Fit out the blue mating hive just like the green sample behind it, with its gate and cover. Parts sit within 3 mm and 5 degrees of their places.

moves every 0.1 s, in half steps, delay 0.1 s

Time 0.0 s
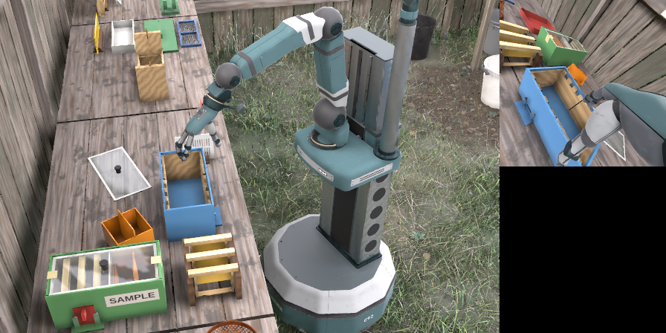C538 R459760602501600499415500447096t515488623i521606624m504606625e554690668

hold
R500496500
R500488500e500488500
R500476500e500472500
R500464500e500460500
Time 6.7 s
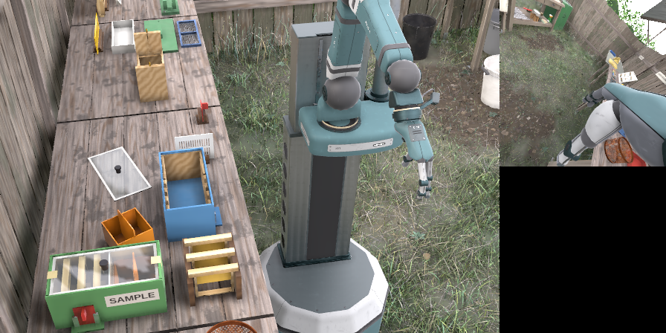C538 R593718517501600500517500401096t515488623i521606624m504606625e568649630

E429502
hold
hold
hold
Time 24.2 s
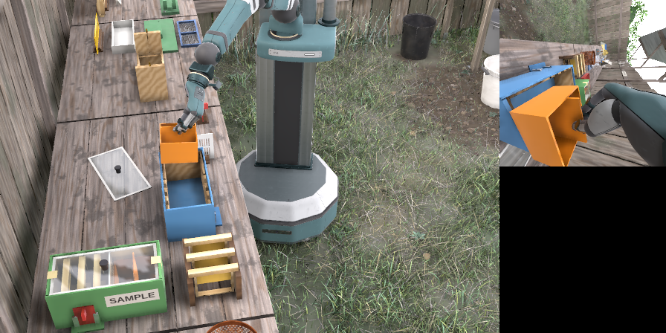C538 R444746610438575479530498404000t515538625i521554626m505552625e500693728

hold
hold
R500498500
hold
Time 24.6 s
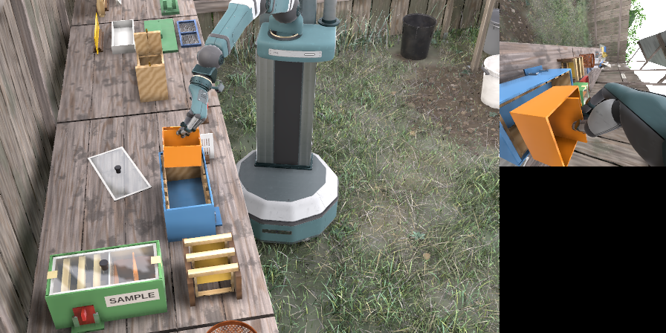C538 R446746606438575477531497405000t515538625i521554626m505552625e500696726

hold
hold
hold
hold
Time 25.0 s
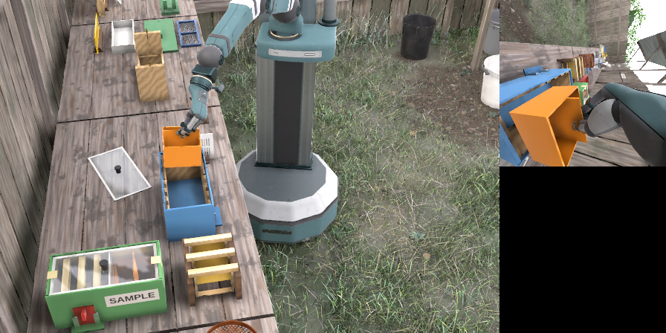C538 R446746606438575477531497405000t515538625i521554626m505552625e500697726

R499498502
R497498501
hold
hold
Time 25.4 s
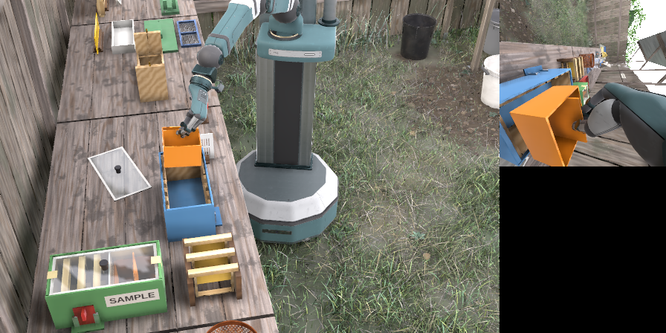C538 R446746606438575477531497405000t515538625i521554626m505552625e500697726

hold
R502506492
R503514484
hold
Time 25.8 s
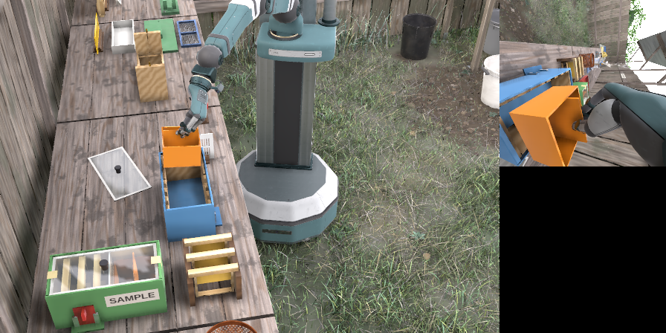C538 R446747606438575477531497405000t515538625i521554626m505552625e500698726

R502502496
R501496503500500500500
hold
hold
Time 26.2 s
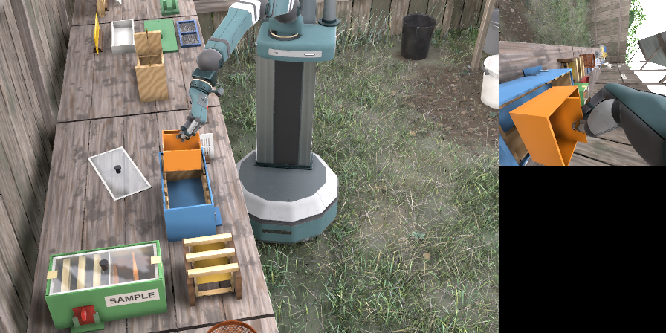C538 R446748604438575477531497405000t515538625i521554626m505552625e500701725

R503508499502498501500
R503514499
R503518499
R502518501
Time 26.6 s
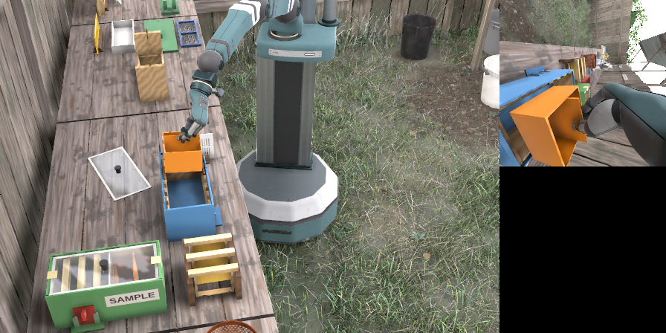C538 R446750604438575477532498405000t515538625i521554626m505552625e500701724

R501520503
R500520500502500501500
R500520500
R500518500
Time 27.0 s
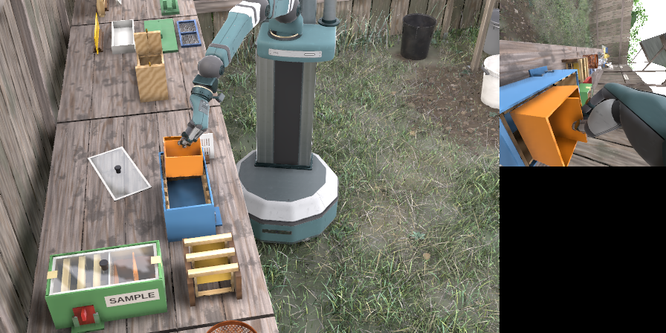C538 R447754604438575477532498405000t515538625i521554626m505552625e500702724

R502510501
hold
hold
hold
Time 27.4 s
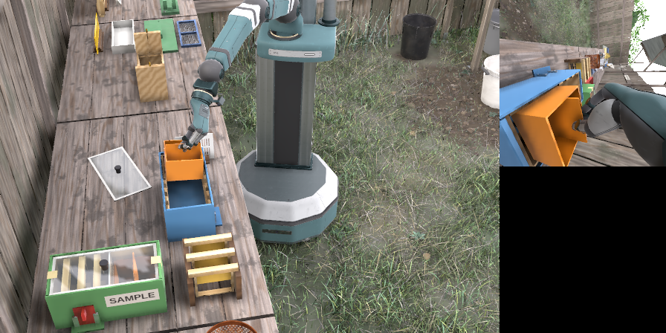C538 R447757604438575478532499405000t515538625i521554626m505552625e500703723

R499514502
R499534502
R498550504
R497554503
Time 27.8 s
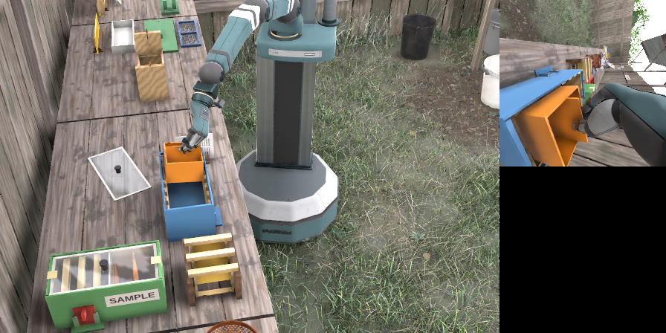C538 R447761604438575478532499405000t515538625i521554626m505552625e500704723

R497558505
R498554505t501509497i500495498m500497499
R498544504
R499532502
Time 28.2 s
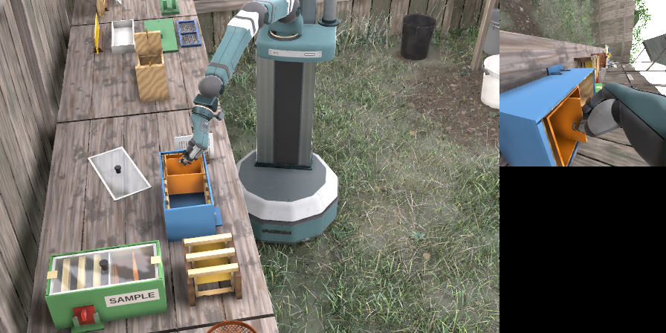C538 R446773605438575478532499405000t515538625i521553626m505552625e499708722

R497526501
R497524501t500507498i500496499m500498499
R498512499t500502500i500499500m500499500
R500502500t500499500i500501500m500501500
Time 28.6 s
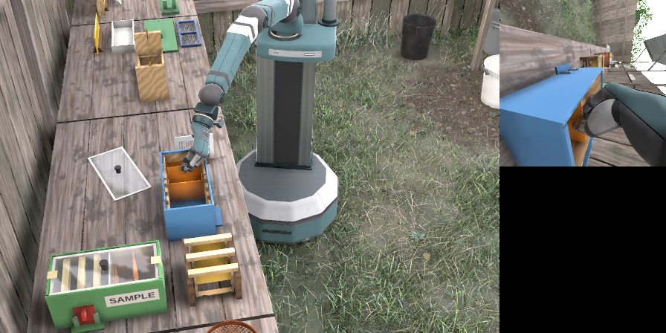C538 R445779605438575478532499405000t515538625i521554626m504552625e498711721

Rt500497500i500503500m500503500
Rt500495500i500506500m500505500
Rt500492499i500509499m500510499
Rt500495500i500507500m500508500
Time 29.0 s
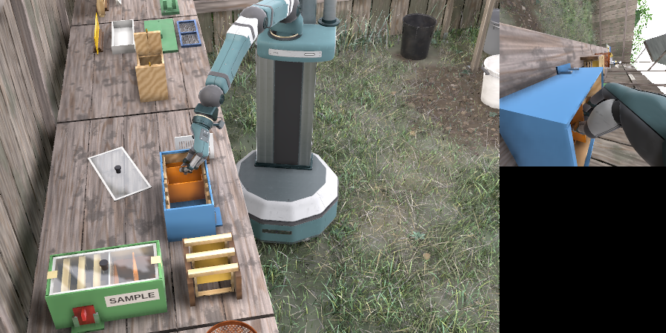C538 R445780605437575478532499405006t515535625i521557626m504555625e498712721

Rt500498500i500504500
Ri500501500
hold
hold
R500476500
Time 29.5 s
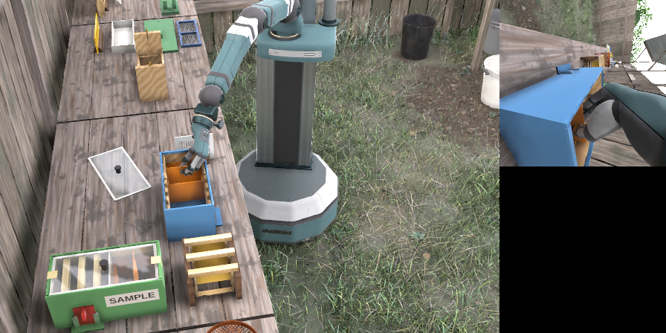C538 R445780605437575478532499405018t515530625i521563625m504563625e498712721

R499452502
R494440508500502500500
R481444522500504500500t500497499i500503500m500503500
R456460548499508502500
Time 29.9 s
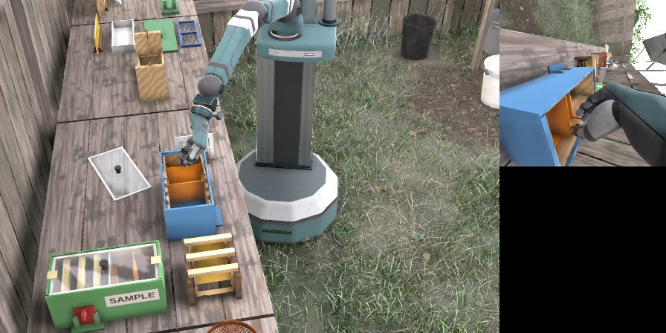C538 R444770606437575478531499405018t515530625i521563625m504563625e499707723

R435478576499512502500
R423488592502514501500
R420490598502516501500
R421490600501516503500
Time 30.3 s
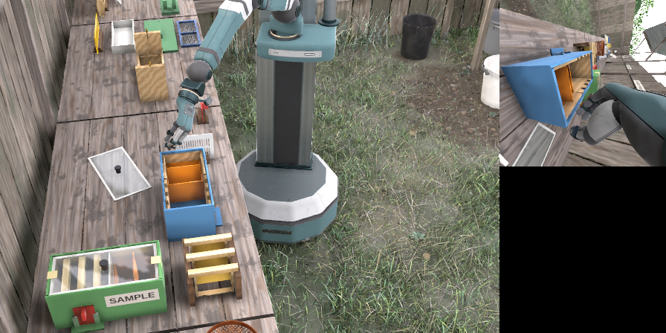C538 R430765623435574484523499403024t515528624i521566625m504566625e495694730

R424490604501516503500
R427490605501516503500
R433488608501516503500
R436488611502518501500
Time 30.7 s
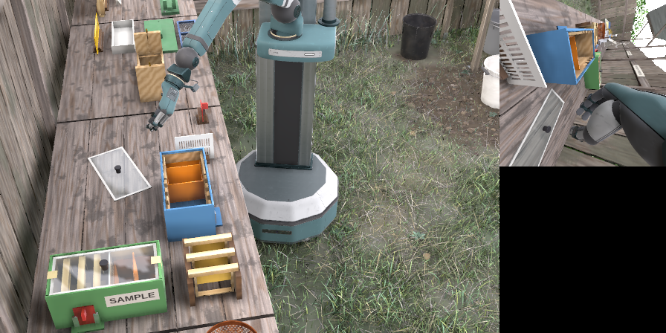C538 R415763646432573492511499401024t515528624i521566625m504566625e490683741

R439488615502518501500
R444490617501518503500
R451490616501516503500
R457490608502516501500
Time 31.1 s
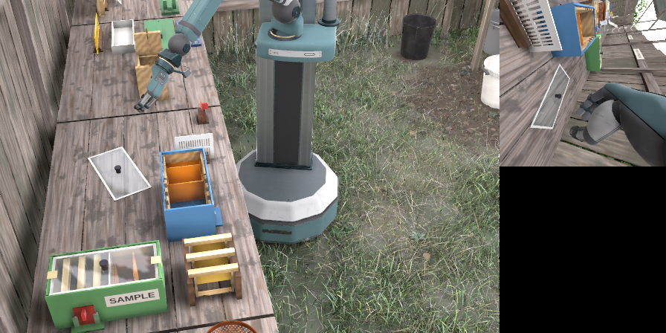C538 R403761670431572500498499400024t515528624i521566625m504566625e488674752

R462490597502514501500
R470492574502512501500
R478496552502508501500
R487498527
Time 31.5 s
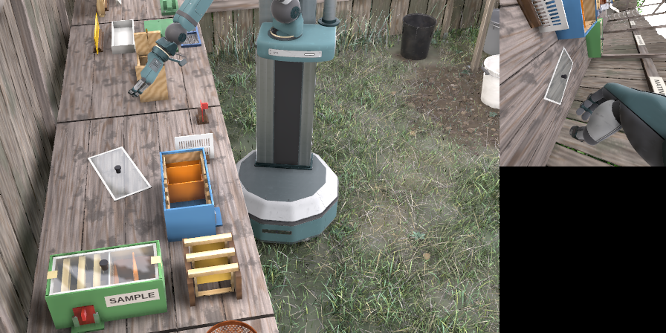C538 R396759689430571508489500401024t515528624i521566625m504566625e488669761

R495498511500502500500
hold
hold
hold
B494500502
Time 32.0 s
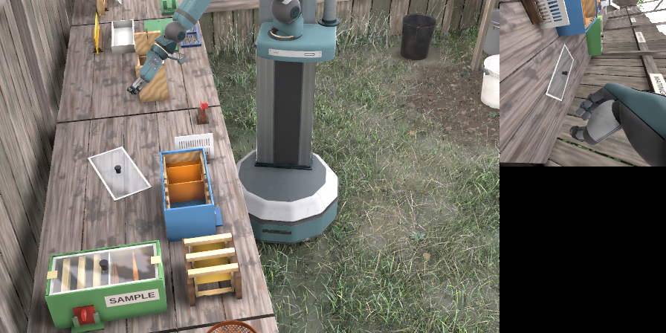C538 R395758691430571508488500401024t515528624i521566625m504566625e488668762

B482500507
B470500513
B459499519
B450499523
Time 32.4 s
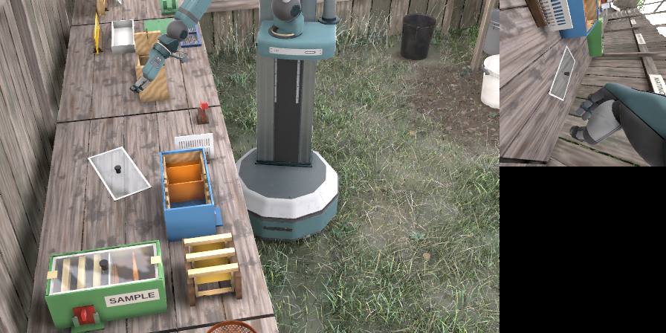C538 R398759696430571507489500401024t515528624i521566625m504566625e490668769

R503500499 B442499525
B438498526
B435498529
B436498527
